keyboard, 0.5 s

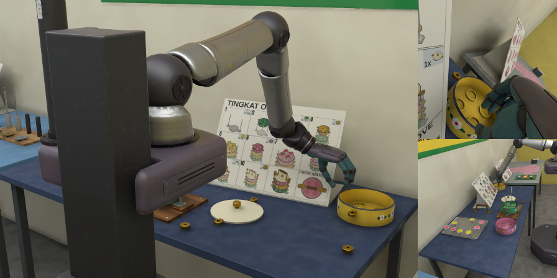R 373 565 1377, 29 95 -9, 92 -30 -26, 26, tips 15 27 125, 21 67 125, 4 68 125, -12 68 122, -28 70 109. Base. Camera 659, 0 30 95, 100 1 0

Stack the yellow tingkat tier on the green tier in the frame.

> f5
